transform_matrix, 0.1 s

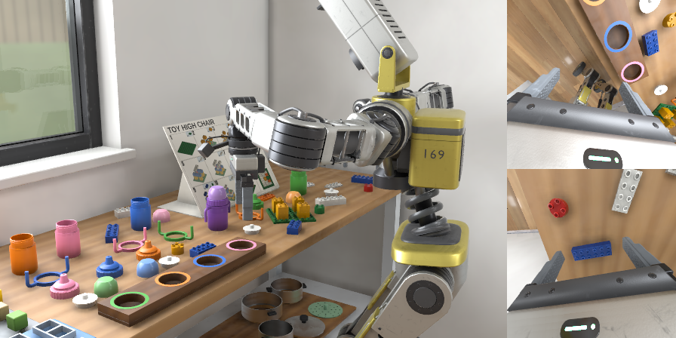R 230 -628 73, 0 1 -100, 100 -6 0, 108. L 310 290 172, 0 0 -100, 50 -87 0, 110. Base. Camera -157 1414 545, 36 -90 -23, -93 -37 0
right matrix: 0.062 0.998 0.000 0.230 0.998 -0.062 0.010 -0.628 0.010 -0.001 -1.000 0.073; gripper: 0.108
left matrix: 0.865 0.501 -0.002 0.310 0.501 -0.865 0.001 0.290 -0.001 -0.002 -1.000 0.172; gripper: 0.110
base: 0.000 0.000 0.000

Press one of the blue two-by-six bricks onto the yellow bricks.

right matrix: 0.097 0.995 -0.001 0.223 0.995 -0.097 -0.001 -0.654 -0.001 0.000 -1.000 0.064
